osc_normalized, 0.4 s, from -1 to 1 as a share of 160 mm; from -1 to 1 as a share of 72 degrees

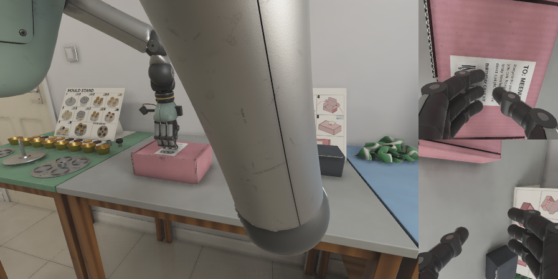R 573 -163 961, 58 10 -81, 80 14 59, 50, tips 0 -35 145, 23 33 147, 0 33 146, -23 33 147. L 577 65 889, 11 0 -99, 99 7 11, 10, tips 0 15 145, 23 -13 147, 0 -13 147, -23 -13 146. Base. Camera -16 -313 1121, 88 35 -31, 36 -93 -2

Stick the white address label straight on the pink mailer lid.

[-0.004, 0.001, 0.002, 0.000, 0.000, 0.000, 0.20, 0.000, 0.000, 0.000, 0.000, 0.000, 0.000, 0.000, 0.000, 0.000, 0.000, 0.000, 0.000, -0.055, -0.002, -0.076, 0.000, 0.000, 0.000, 0.83, 0.000, 0.000, 0.000, 0.000, 0.000, 0.000, 0.000, 0.000, 0.000, 0.000, 0.000, 0.000, 0.000, 0.000, 0.000]
